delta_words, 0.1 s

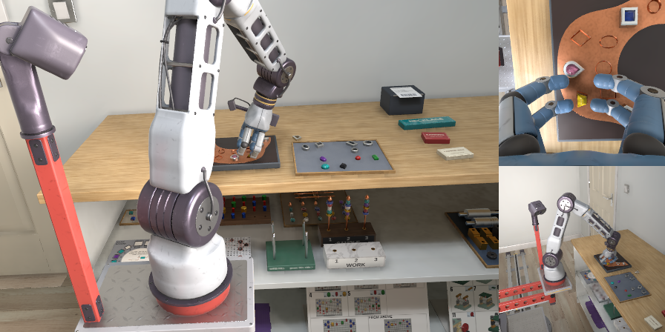R -38 485 1050, -37 93 0, -1 -1 100, 30, tips 18 -23 131, 18 23 130, -18 19 127, -18 -20 127. Base. Camera 518, -2 45 89, 100 5 0

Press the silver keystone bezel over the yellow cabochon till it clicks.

R right 6 up 13 away 7 cw 3 open 3t500499500i500501500m500506503r500495503 B500500500
